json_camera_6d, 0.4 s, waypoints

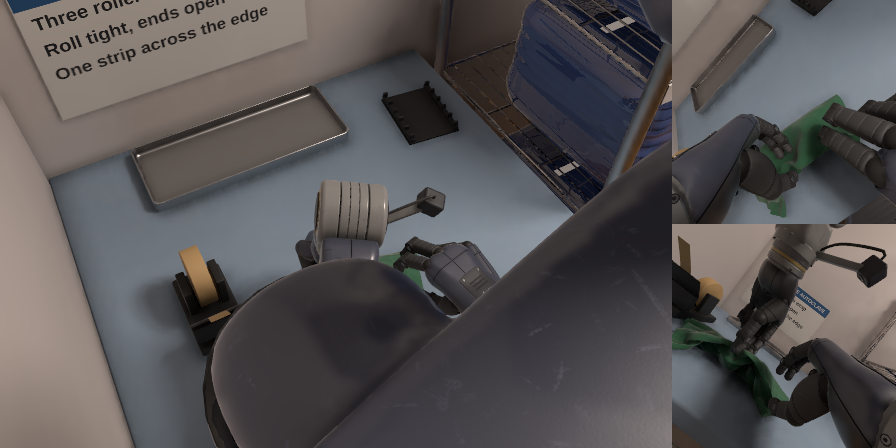R 106 75 896, -41 6 91, -50 -85 -16, 32, tips 15 23 125, 24 70 125, 6 70 125, -10 40 66, -22 39 60. L 18 88 888, 13 79 60, 33 54 -78, 23, tips 15 -28 124, 23 -66 125, 6 -65 125, -10 -41 66, -21 -39 59. Base. Camera 1643, -3 -62 -78
{"right": {"position": [0.106, 0.075, 0.896], "rotation": [-0.767, 0.517, -0.379, -0.496, -0.853, -0.161], "gripper": 0.032, "thumb": [0.015, 0.023, 0.125], "index": [0.024, 0.070, 0.125], "middle": [0.006, 0.070, 0.125], "ring": [-0.010, 0.040, 0.066], "little": [-0.022, 0.039, 0.060]}, "left": {"position": [0.018, 0.088, 0.888], "rotation": [0.936, -0.295, 0.191, 0.328, 0.539, -0.776], "gripper": 0.023, "thumb": [0.015, -0.028, 0.124], "index": [0.023, -0.066, 0.125], "middle": [0.006, -0.065, 0.125], "ring": [-0.010, -0.041, 0.066], "little": [-0.021, -0.039, 0.059]}, "base": [0.000, 0.000, 0.000]}

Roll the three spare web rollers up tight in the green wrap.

{"right": {"position": [0.106, 0.075, 0.895], "rotation": [-0.767, 0.517, -0.378, -0.496, -0.853, -0.162], "gripper": 0.032, "thumb": [0.015, 0.022, 0.125], "index": [0.024, 0.070, 0.125], "middle": [0.006, 0.070, 0.125], "ring": [-0.010, 0.040, 0.066], "little": [-0.022, 0.039, 0.060]}, "left": {"position": [-0.003, 0.079, 0.860], "rotation": [0.942, -0.283, 0.179, 0.328, 0.673, -0.663], "gripper": 0.029, "thumb": [0.015, -0.025, 0.124], "index": [0.023, -0.069, 0.125], "middle": [0.006, -0.069, 0.125], "ring": [-0.010, -0.041, 0.066], "little": [-0.021, -0.039, 0.059]}, "base": [0.000, 0.000, 0.000]}
